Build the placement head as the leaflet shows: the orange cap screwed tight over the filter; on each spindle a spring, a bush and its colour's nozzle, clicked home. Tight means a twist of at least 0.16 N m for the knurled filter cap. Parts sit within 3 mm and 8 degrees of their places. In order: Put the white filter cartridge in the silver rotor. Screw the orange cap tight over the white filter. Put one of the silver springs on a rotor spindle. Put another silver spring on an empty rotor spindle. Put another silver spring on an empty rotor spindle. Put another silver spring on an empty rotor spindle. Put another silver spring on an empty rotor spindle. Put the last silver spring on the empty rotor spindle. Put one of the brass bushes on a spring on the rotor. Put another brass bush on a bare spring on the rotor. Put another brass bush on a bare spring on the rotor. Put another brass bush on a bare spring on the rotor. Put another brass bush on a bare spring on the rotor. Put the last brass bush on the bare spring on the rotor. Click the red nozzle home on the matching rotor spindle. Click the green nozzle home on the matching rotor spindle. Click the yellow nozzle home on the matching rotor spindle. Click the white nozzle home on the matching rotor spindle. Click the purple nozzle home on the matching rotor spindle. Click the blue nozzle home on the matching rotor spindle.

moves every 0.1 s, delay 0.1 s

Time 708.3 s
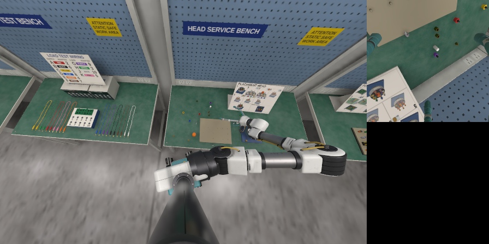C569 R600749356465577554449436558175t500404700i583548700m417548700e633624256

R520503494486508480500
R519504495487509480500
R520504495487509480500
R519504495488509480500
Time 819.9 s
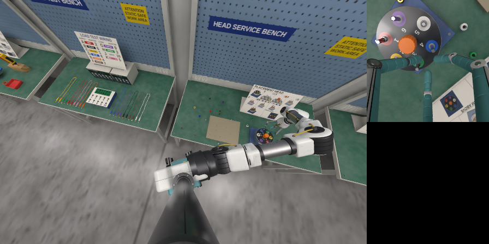C569 R681755331499600503508497600025t500481699i516509700m484509699e631625275

R436513534499499500500
R436516533
R436517533500498500500
R436517532
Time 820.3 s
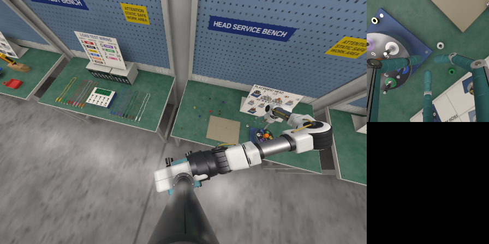C569 R662759342499600501507499600025t500481699i516509700m484509699e630622280

R437518533500498500500
R437520532
R438523532500498500500
R439526530
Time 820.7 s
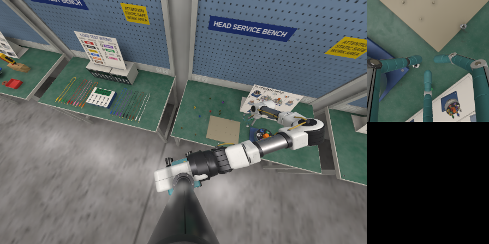C569 R642766353499600501505500600025t500481699i516509700m484509699e630628285

R444531529500499499500
R450535525
R462539519
R475539512501499500500
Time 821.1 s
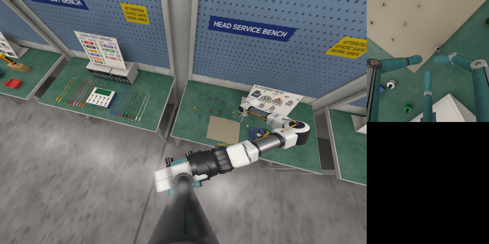C569 R623778363500600500504500600025t500481699i516509700m484509699e632650289

R486534505
R494526502
R497516499
hold
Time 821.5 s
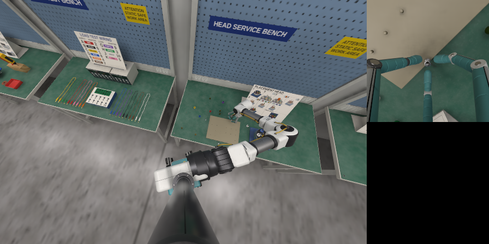C569 R620788365500600500503500600025t500481699i516509700m484509699e632662289

hold
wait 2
R500498499t500501500i498499500m501499500
R501499499500501500500t500505499i493496498m507496498
Rt500502500i498499500m502499500
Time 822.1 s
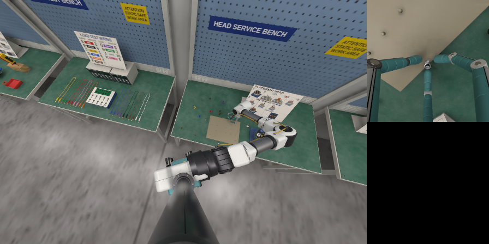C569 R620789365500600500503500600024t500482699i516509700m484509699e632662289

Rt500504500i496498500m503498500
R499498499t500504501i498499501m502499501
Ri497498500
Rt500505500i496498500m504498500
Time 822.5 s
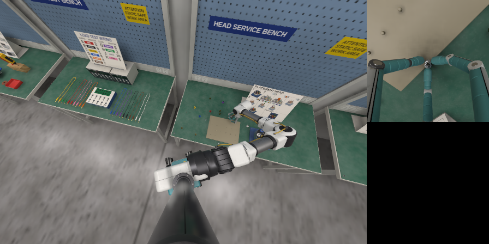C569 R620789365500600500504500600013t500487699i511507699m489506699e631663289

Rt500506500i496498500m504498500
Rt500502499i499499499m502499499
Rt500505498i494495497m507496497
Rt500506497i492494496m508495496
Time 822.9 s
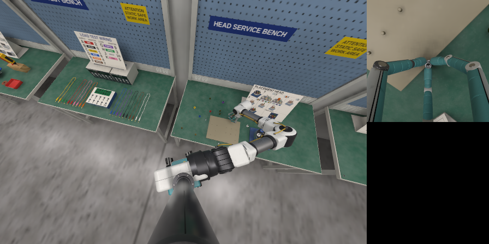C569 R620789365500600500504500600009t500490700i510506700m490506700e632662289

Ri492495497
hold
Ri492496497
hold
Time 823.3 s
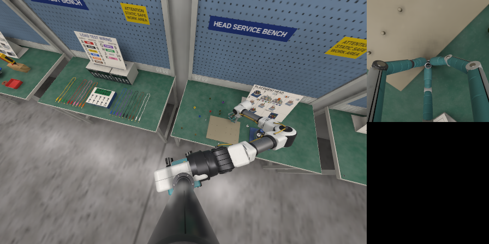C569 R620789365500600500504500600008t500490699i509505699m491505699e632662289

hold
hold
R500489498
R502478497
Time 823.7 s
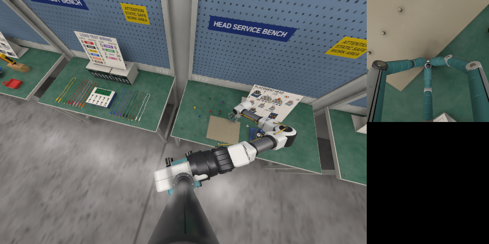C569 R620789365500600500504500600008t500490699i509506699m491505699e632662289

R512466492500502499500
R523459485500504500500
R536458476500507500500
R546460471501508500500
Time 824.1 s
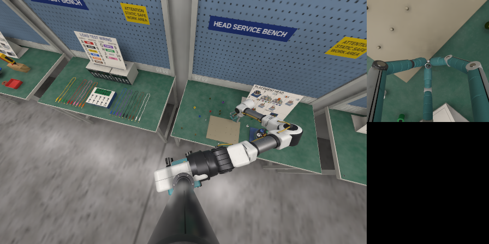C569 R624779362500600500506500600008t500491699i509506699m491505699e632646288

R552463467501510500500
R555466466501511500500
R556468466501511500500
R557469465500511500500
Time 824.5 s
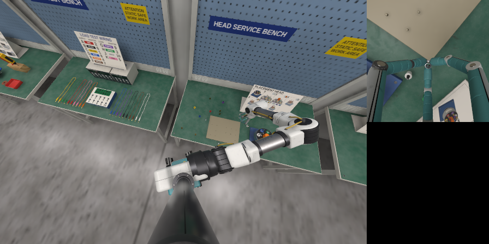C569 R639769354500600501515499599008t500491699i509506699m491505699e630630287

R556469465500511501500
R557469465500511501500
R556472465501511501500
R555475465500510500500
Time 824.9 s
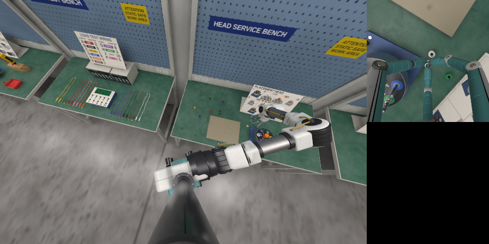C569 R657759343500600502528498596008t500491699i509506699m491505699e629620281

R550484468500508500500t500505498i493495497m508497497
R542494473500506500500
R528506481
R516513489500502499500
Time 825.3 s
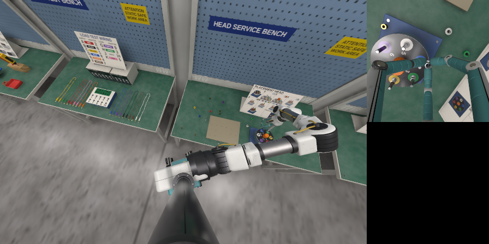C569 R674754333499600503537497593008t500490699i509506699m491506699e629619276

R506511494
hold
R499502498
hold
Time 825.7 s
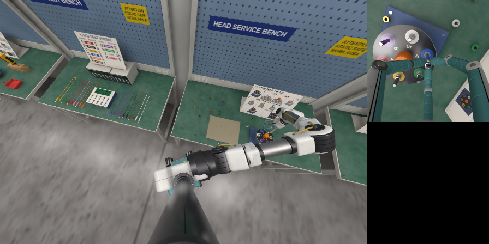C569 R678757330500600503539497592008t500490699i509506699m491506699e630622276

hold
hold
R498499500
R498500500
R499502500
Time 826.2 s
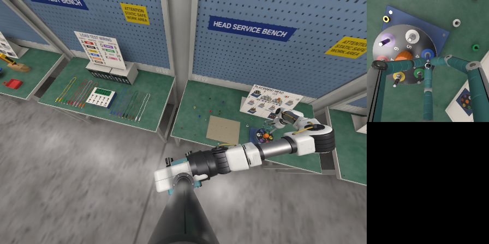C569 R678758330500600503539497592008t500490699i509506699m491506699e630622276

R499503500
R499504500i492496497m507495498
R499504499
hold
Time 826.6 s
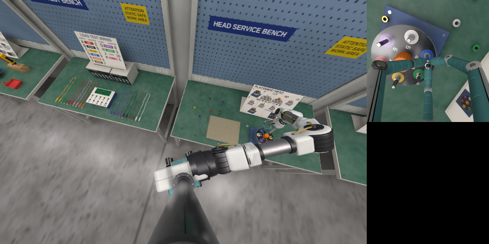C569 R678759331500600503539497592008t500490699i509506699m491506699e630623277

hold
hold
hold
R498505499
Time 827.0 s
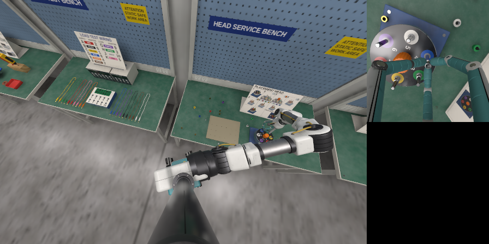C569 R678760330500600503539497592008t500490699i509506699m491505700e631624277

R498511499i492495497m508496497
R498517499
R499518500
R499516500
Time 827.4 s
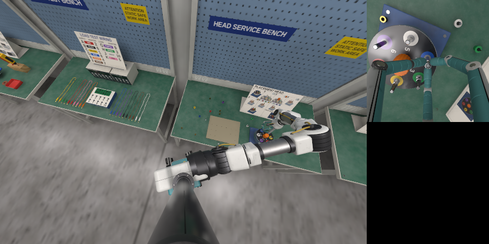C569 R678763330500600503539497592008t500490699i509506699m491505700e631626278

R499514499t500503499i494496498m507497497
R499508499t500501499i498499499m502499499
Rt500499500i501500500m499500500
Rt500499500i501501500m499501500
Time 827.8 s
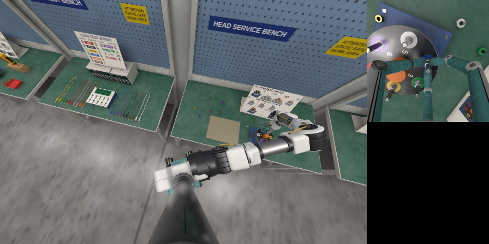C569 R678768331500600503539497592009t500490699i509506699m491505699e632630279

Rt500499500i502501500m498501500
Rt500498500i502502500m498502500
Rt500497500i503502500m497502500
Rt500497500i502501500
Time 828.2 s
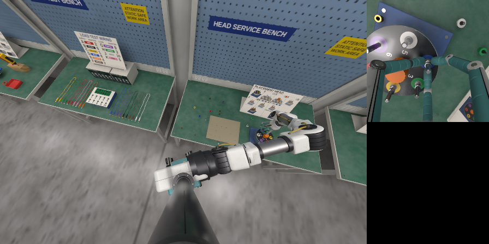C569 R678769331500600503539497592014t500487699i511508699m488507700e632630279

Rt500498500
Ri501500500
Rt500499500
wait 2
R499489499
R499478499
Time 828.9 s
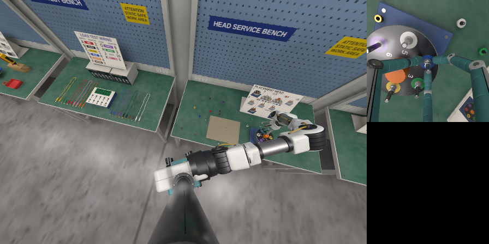C569 R678769331500600503539497592019t500484699i514508699m486508700e632630279

R499463499
R498452499e495476492
R498446499e494474491
R498448498e494476491
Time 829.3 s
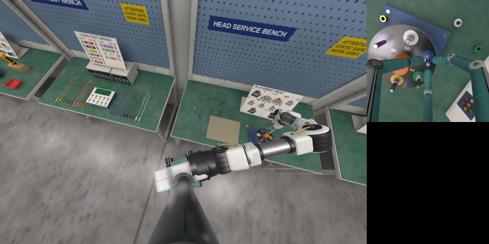C569 R678760330500600503539497592019t500484699i514508699m486508700e630624277

R498462498
hold
R499492499
hold
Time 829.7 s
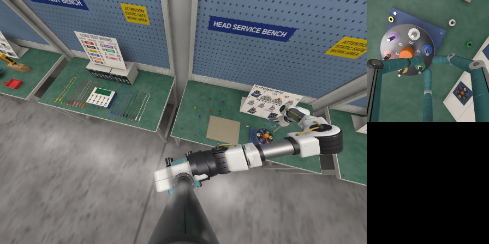C569 R678747330500600503538497592019t500484699i514508699m486508700e628615274

hold
hold
B500499496
B498494484
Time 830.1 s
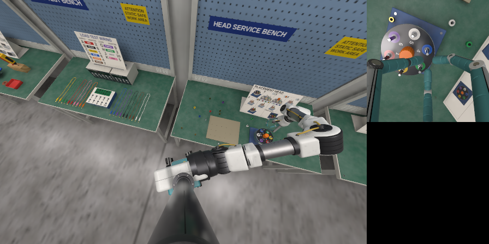C569 R678746330500600503539497592019t500484699i514508699m486508700e628615274

B496487467
B493481450
B491476438
B490474432
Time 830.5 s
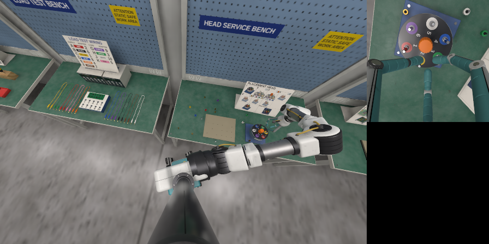C569 R680746330501600503539497592019t500484699i514508699m486508700e632616274

B490474431
B491477436
B492481447
B495487462
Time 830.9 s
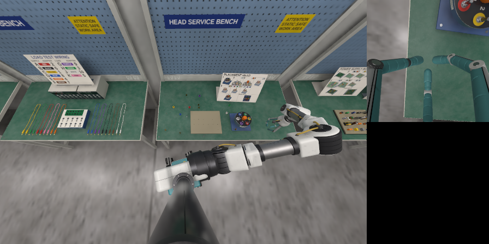C569 R678747330499600503539497592019t500484699i514508699m486508700e628615271

B497493479
hold
hold
hold
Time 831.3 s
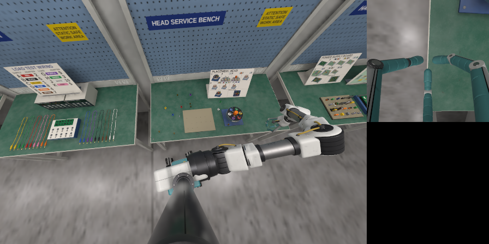C569 R676747330500600503538497592019t500484699i514508699m486508700e625614273

hold
hold
R500500499
hold
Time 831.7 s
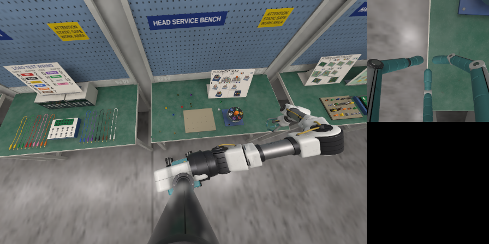C569 R678746330500600503539497592019t500484699i514508699m486508700e628615274

Re506512495
Re507514491
R498499500t500498500i502501500m498501500e508517489
R490501502t500497500i503501500e506512494
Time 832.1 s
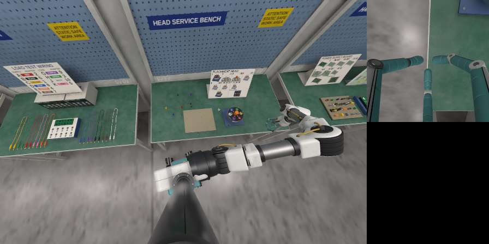C569 R678746330500600503539497592019t500484699i514508699m486508700e629616272

R478504505500499500500m498501500
R462507509500498500500
R448510512500497500500
R438512514500496500500
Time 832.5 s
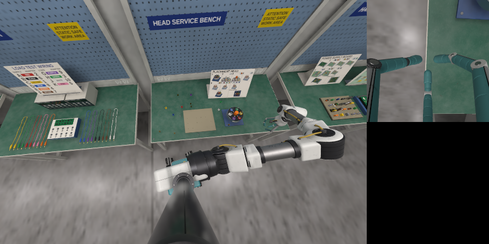C569 R671748332500600503537497593025t500481699i516509699m484509700e628615271

R432513515500495500500
R429514514500494500500
R427515513500494500500
R427516512500494500500
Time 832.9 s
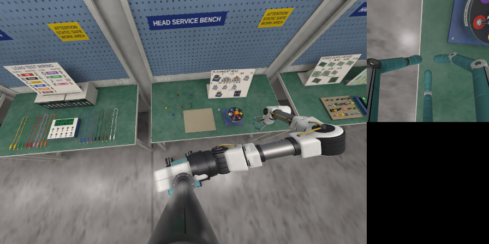C569 R653752337500600502533498594025t500481699i516509699m484509700e627613274

R427516511500493500500
R427516509500493500500
R426516506500493500500
R426515504500493501500
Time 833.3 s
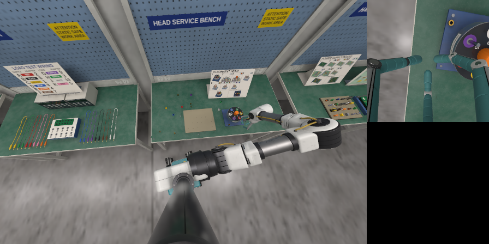C569 R630758341501600502526498597025t500481699i516509699m484509700e626613280

R426515501500492501500
R427515499500492501500
R427516497500492500500
R427516494500493500500
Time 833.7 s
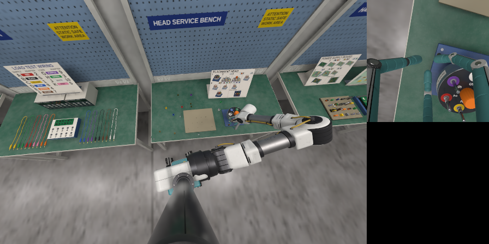C569 R607763342500600501518499598025t500481699i516509699m484509700e628620284

R427516492500493500500
R427515490500493501500e507559512
R427515487500493501500
R428515485500493501500
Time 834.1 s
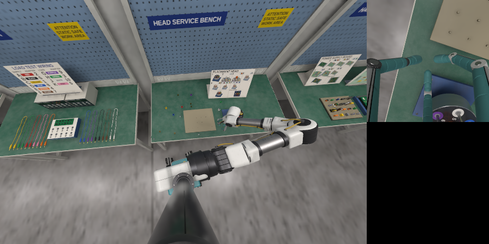C569 R584769340500600501509499600025t500481699i516509699m484509700e631637288

R429515484500493500500
R429516483500494500500
R429516482500494500500
R431520482500495500500
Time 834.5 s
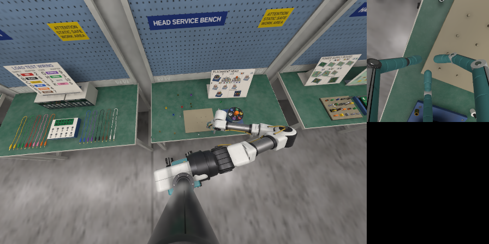C569 R561774335500600500502500600025t500481699i517509699m484509700e631667288

R435523482500495500500
R447529485
R461533488500497500500
R478532492
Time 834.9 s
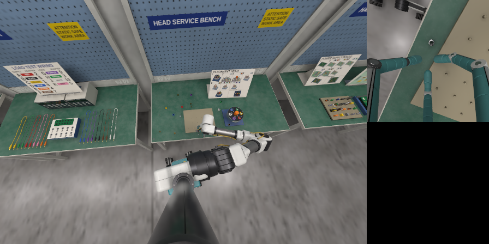C569 R539783330500600500496500600025t500481699i517509699m484509700e618703288

R489527495
R496518498
hold
hold
